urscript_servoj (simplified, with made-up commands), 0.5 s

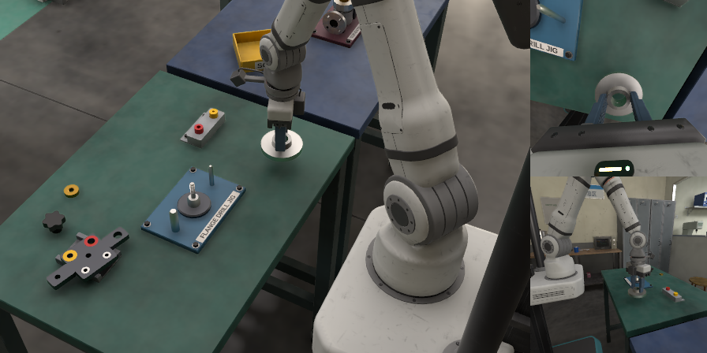R joints 32 27 126 0 27 -52, 413 -219 76, 0 0 -100, 35 -94 0, 40. Torso joints 524. Base. Camera -49 779 1099, 31 -62 -72, -90 -44 0
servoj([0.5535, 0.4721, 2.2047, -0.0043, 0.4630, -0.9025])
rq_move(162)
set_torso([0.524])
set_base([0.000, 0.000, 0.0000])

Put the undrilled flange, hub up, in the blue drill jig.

servoj([0.2832, 0.4081, 2.1814, 0.0021, 0.5504, -0.6382])
rq_move(184)
